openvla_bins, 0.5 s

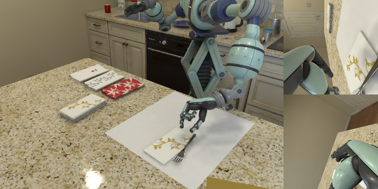R -41 -525 1490, 3 43 -90, -96 28 10, 96, tips 15 -12 123, 21 106 124, 4 106 125, -13 107 122. L 167 119 902, -47 83 -30, 85 34 -40, 12, tips 15 -27 124, 15 -65 126, 6 -44 74, -10 -41 65. Camera 638, -1 -87 -49

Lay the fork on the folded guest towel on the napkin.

128 128 128 128 128 128 255 128 128 128 128 128 128 128 128 128 128 128 128 120 164 124 139 139 133 25 128 128 128 128 127 128 128 128 128 128 128 128
